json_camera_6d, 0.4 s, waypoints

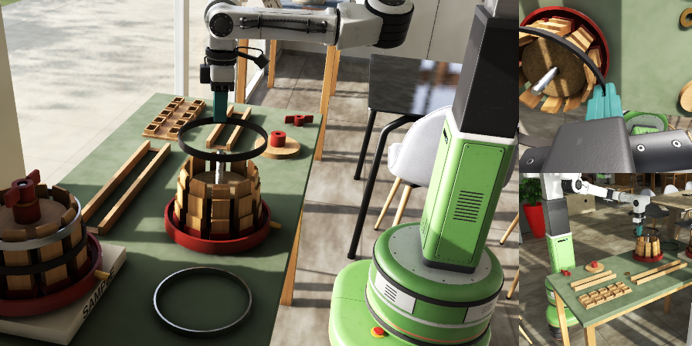R -89 -129 1244, -6 89 46, -14 -46 88, 3. Base. Camera 692, 7 -88 -47
{"arm": {"position": [-0.089, -0.129, 1.244], "rotation": [-0.988, 0.009, -0.152, -0.139, -0.463, 0.875], "gripper": 0.003}, "base": [0.000, 0.000, 0.000]}

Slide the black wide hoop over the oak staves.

{"arm": {"position": [-0.090, -0.118, 1.230], "rotation": [-0.992, -0.008, -0.129, -0.111, -0.453, 0.884], "gripper": 0.000}, "base": [0.000, 0.000, 0.000]}
